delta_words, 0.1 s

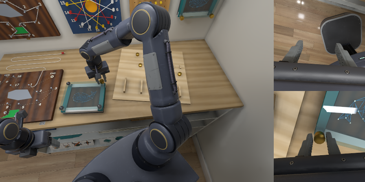R -202 619 452, 0 100 0, -91 0 -42, 29. L -360 569 88, 0 100 0, 96 0 27, 72. Base. Head -36 58. Camera 690, 0 85 53, 100 0 0

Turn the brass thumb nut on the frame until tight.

R left 1 away 1 cw 2 close 18 L right 0 B500500500 E500500
